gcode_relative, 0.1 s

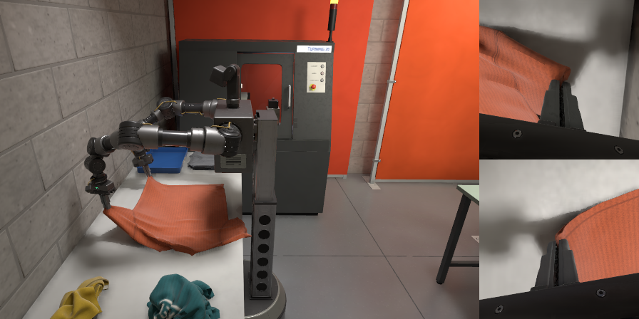R 562 -244 89, -27 0 -96, -96 0 27, 2. L 621 246 161, -12 2 -99, 93 -35 -12, 2. Base. Camera 31 1522 934, -1 -92 -39, -100 1 1

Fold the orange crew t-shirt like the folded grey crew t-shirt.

T1 G91 G1 X5.6 Y-0.5 Z-2.5 A0.0 B0.0 C0.0 S4.0
T2 G91 G1 X7.2 Y0.1 Z-3.6 A-0.1 B-0.4 C-0.7 S0.4
